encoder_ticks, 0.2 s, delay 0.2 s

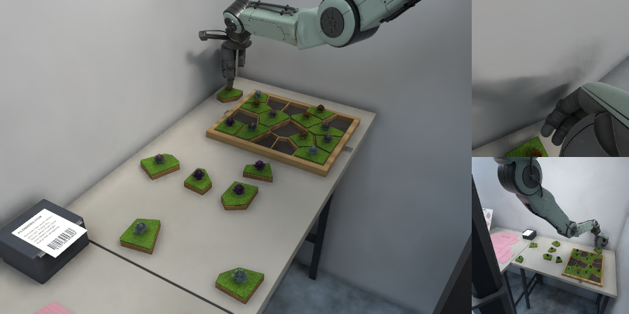R joints -15 38 44 -26 -54 46, 792 136 73, 0 0 -100, 94 -35 0, 36, tips 19 28 149, 31 84 150, 8 84 150, -13 49 79. Torso joints 771. Base. Camera -337 622 671, 73 -33 -59, -40 -92 2
1875,2478,2553,1756,1438,2567,36,19,28,149,31,84,150,8,84,150,-13,49,79,771,0,0,2048

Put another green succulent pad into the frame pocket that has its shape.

1875,2496,2483,1739,1484,2597,39,19,27,149,31,86,150,8,86,150,-13,49,79,771,0,0,2048
